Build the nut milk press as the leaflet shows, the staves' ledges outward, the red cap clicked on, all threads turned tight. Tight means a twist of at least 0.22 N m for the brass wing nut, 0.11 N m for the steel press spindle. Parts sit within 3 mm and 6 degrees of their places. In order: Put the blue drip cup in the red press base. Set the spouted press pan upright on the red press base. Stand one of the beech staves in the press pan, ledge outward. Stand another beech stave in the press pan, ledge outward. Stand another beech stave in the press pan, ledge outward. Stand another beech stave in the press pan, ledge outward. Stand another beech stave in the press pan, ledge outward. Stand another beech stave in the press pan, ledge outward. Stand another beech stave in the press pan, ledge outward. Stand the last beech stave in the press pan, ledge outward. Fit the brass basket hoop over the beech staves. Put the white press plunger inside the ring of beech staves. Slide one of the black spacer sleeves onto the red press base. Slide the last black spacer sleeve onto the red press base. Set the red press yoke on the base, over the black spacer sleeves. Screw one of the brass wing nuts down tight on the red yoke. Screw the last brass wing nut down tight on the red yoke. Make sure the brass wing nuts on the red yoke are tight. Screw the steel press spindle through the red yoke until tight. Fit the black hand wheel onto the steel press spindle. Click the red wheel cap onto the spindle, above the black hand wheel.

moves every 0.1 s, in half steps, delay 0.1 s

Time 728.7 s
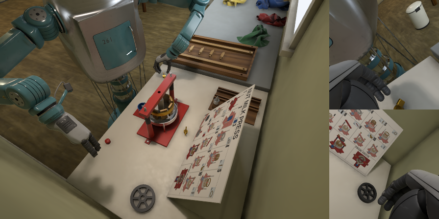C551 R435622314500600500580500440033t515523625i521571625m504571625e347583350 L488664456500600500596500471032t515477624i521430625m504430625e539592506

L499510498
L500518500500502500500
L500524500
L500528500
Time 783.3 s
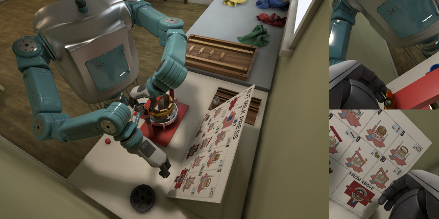C551 R487638303500600500580500440033t515523625i521571625m504571625e401616329 L475624352498600500597502476029t516474624i519428625m504431625e502584412

Lt499499500
Li501504500
hold
Lt500502500i501502499m500498500
Lt500504500i501499499m500496500
Lm500496500
Li501499499
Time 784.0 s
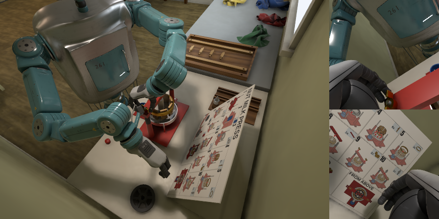C551 R487638303500600500580500440033t515523625i521571625m504571625e401616329 L475624352498600500597502476029t515475625i521430626m504431625e502584412

hold
Lt500501500
Li500501500
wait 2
Re505508506 Li499501500
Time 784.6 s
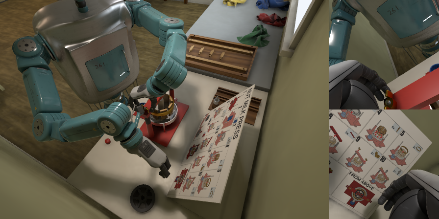C551 R487638303500600500580500440033t515523625i521571625m504571625e401616329 L475624352498600500597502476034t515478625i522428625m504429625e502584412

Re516522518
Re524534530
R500500500e529534536
Re531532539 Li500502501
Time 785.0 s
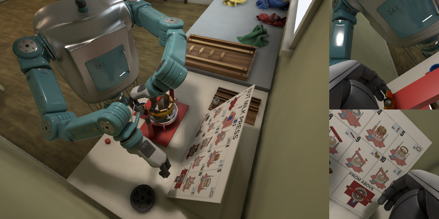C551 R487638303500600500580500440033t515523625i521571625m504571625e403620333 L475624352498600500597502476034t515478625i521428625m504429625e502584412

Re532528541
Re534524540
hold
hold
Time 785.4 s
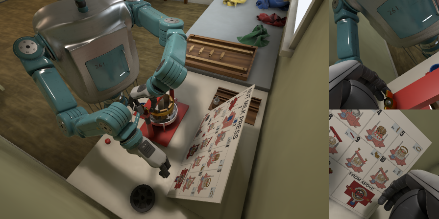C551 R487638303500600500580500440033t515523625i521571625m504571625e410626341 L475624352498600500597502476034t515478625i521429626m504429625e502584412

Li501501499
hold
hold
R487500499 L502490503500498500500
R471500501e469508485 L505478506500496500500
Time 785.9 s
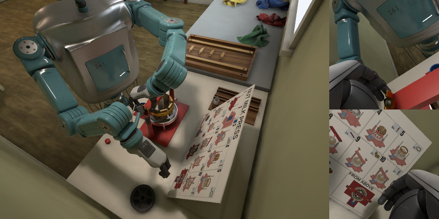C551 R487638303500600500580500440033t515523625i521571625m504571625e411627342 L475624352498600500597502476034t515478625i522428625m504429625e502584412

R447500501e442512471 L511464522500486500500e537476530
R428500503e428518473 L521452539500474500500
R417502505e428526483 L533446563500460500500i499502500
R421500503 L540446582500446500500t500498500i499502500m500502500
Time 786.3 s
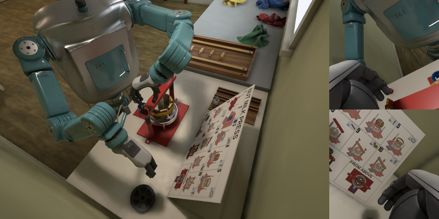C551 R475638303500600500580499440033t515523625i521571625m504571625e400630337 L479615358499600499599501490034t515478625i522429625m504429625e509579418

R438500503 L547458599502436499500t500495499
R460500502 L550476607503430500500t500498500i500501500
R481500501 L553500610503428500500e562498667
L552518606503430500500e540500664
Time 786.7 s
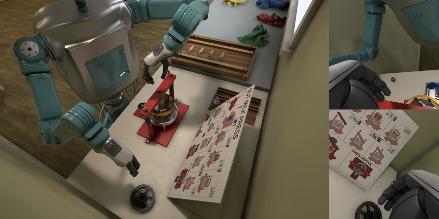C551 R463638304501600500580499440033t515523625i521571625m504571625e390634336 L489608379500600500593500537029t515475624i521431625m504431625e529577447

L545530596501440502500e520510651
L537534579501450502500e505512622
L528528556503464500500
L517518534503476500500
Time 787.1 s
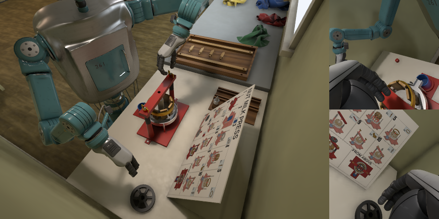C551 R463638304500600500580500440033t515523625i521571625m504571625e389634336 L498614398500600500569500572030t515476624i521431625m504431625e534578479

L507508517
hold
L500500500500500500500
hold
L502500499500502500500
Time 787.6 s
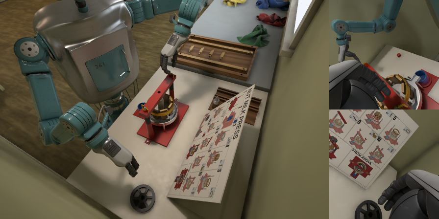C551 R463638304500600500580500440033t515523625i521571625m504571625e389634336 L499616401500600501564500577030t515476624i521431625m504431625e534579486

L502502499500512500500
L500508497500524500500
L500514497500534500500
L500520497500538500500
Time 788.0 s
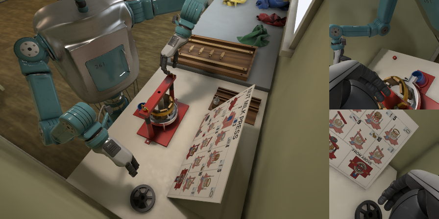C551 R463638304500600500580500440033t515523625i521571625m504571625e389634336 L499617401500600501573500569030t515476624i521431625m504431625e534580484

L500526497502528499500
L500530500502514499500
L500524500
L500514500t500497500i500503500m500503500
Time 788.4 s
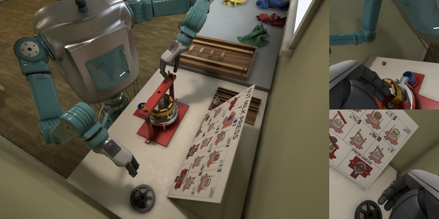C551 R463638304500600500580500440033t515523625i521571625m504571625e389634336 L500622400500600501583499555030t515476624i521431625m504431625e535583480

Lt500495500i500505500m500505500
Lt500495500i500505500m500505500
Lt500495500i500505500m500505500
Lt500496500i500505500m500505500
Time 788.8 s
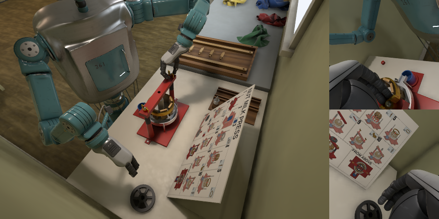C551 R463638304500600500580500440033t515523625i521571625m504571625e389634336 L500623400500600501583499556020t515471625i521436625m504436625e535584480

Lt500496500i500505500m500505500
Lt499500500i500505500m500505500
Lt500501500i500505500m500505500
Li500500499m500505500
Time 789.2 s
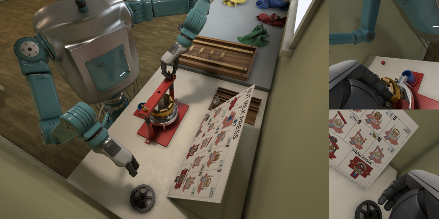C551 R463638304500600500580500440033t515523625i521571625m504571625e389634336 L500623400500600501583499556013t515469625i521440626m504442625e535584480

Lm500506500
Lt500493498i500505498m500502499
Lt501483495i499512497m500504497
Lt502478493i499516496m501506496
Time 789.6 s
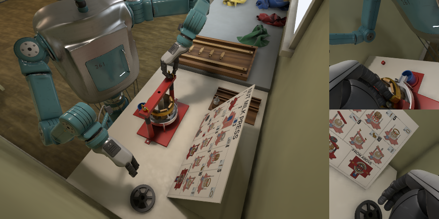C551 R463638304500600500580500440033t515523625i521571625m504571625e389634336 L500623400500600501583499556011t515469624i521441625m504445626e535584480

Li499515495
Li499515494
hold
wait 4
L500502500500516500500
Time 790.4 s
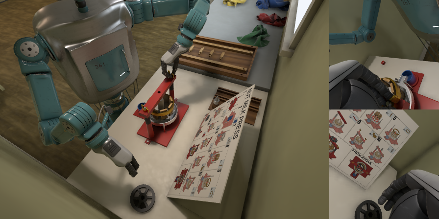C551 R463638304500600500580500440033t515523625i521571625m504571625e389634336 L500623400500600501583499556009t515468624i521442626m505445625e535584480

L500502500500534500500
L498500501500540500500e501496470
L500500503500540500500t503477492i499517493
L500500503500540500500t502474490i499519492
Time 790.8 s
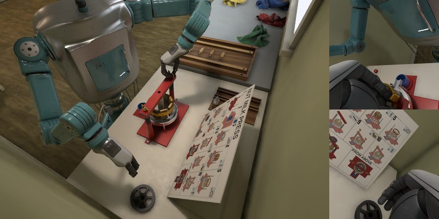C551 R463638304500600500580500440033t515523625i521571625m504571625e389634336 L500623400500600501593499536008t517467624i521442626m505447624e535584475

L500500503500540500500t501472488i498522490m500506497
L500500503500540500500
L500500503500542500500
L499500506502542499500m500501499
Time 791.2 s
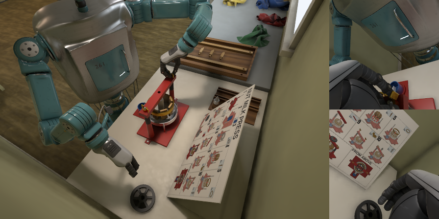C551 R463638304500600500580500440033t515523625i521571625m504571625e389634336 L499623399500600500600500508005t521467624i528443626m504451622e535584468

L502500503500492500500t495472488m500501499
L502500503
hold
hold
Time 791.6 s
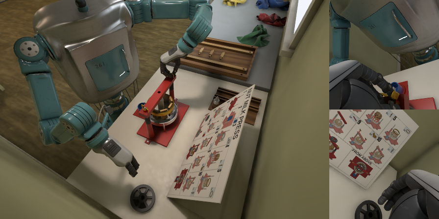C551 R463638304500600500580500440033t515523625i521571625m504571625e389634336 L499623399500600500600500508005t522467624i528443626m504452621e534585466

hold
L501500502500500500500
hold
hold
hold
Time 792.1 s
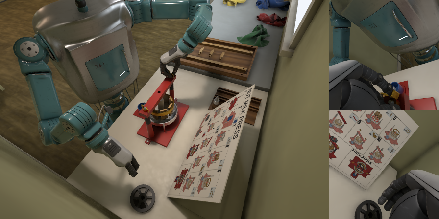C551 R463638304500600500580500440033t515523625i521571625m504571625e389634336 L499623399500600500600500509004t522467624i529443625m504452621e534585467

L500500500500500500500
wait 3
Lt497473489
Lt498487496i494510496
Lt500501500i500499500
Lm500499500
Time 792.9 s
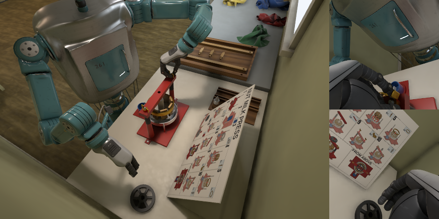C551 R463638304500600500580500440033t515523625i521571625m504571625e389634336 L499623399500600500600500510005t522468625i528443626m504452621e534585467

Lt500502500i502499500m500498500
Lt499501500i501499500m500497501
Lt499502500i500496500m500494501
Lt495507499i498491499m500486502
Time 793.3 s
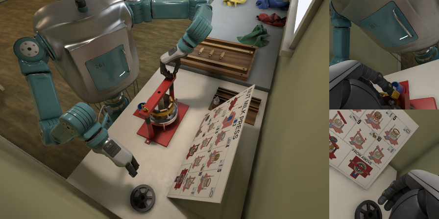C551 R463638304500600500580500440033t515523625i521571625m504571625e389634336 L499623399500600500600500509010t522470625i529441626m504451621e534585466

Lt494506500i495490499m500486503
Lt495502500i495494500m500489503
Lt497498500i496499500
Li497502501m500497501
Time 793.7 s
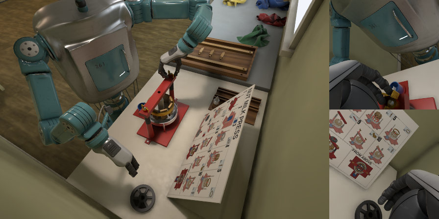C551 R463638304500600500580500440033t515523625i521571625m504571625e389634336 L499623399500600500600500509027t517476625i525432625m504436624e534585466

Li498502500
hold
Li499500500
hold
L501494502
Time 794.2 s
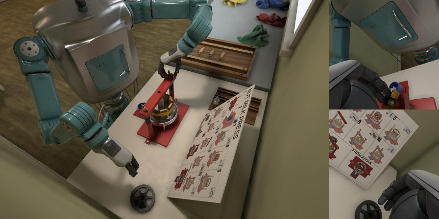C551 R463638304500600500580500440033t515523625i521571625m504571625e389634336 L499623399500600500600500509025t516473624i521433625m504433625e534585466

L502484503500502500500
L512468503500496500500
L526454498500488500500
L550448494502474499500
